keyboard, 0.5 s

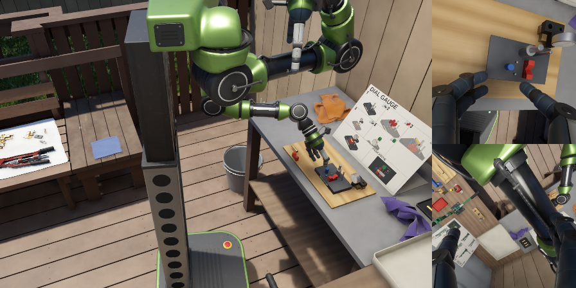R 187 416 809, 2 100 0, 15 0 99, 126, tips 0 -75 146, 12 74 147, -12 74 147. L 431 1072 1106, 37 93 -7, 38 -22 -90, 45, tips 0 31 145, 12 -31 146, -12 -31 147. Base. Camera 2017, -1 66 75, 100 1 0

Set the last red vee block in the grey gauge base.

R> d1 L> a69 f21 w72 i6 q7 j9
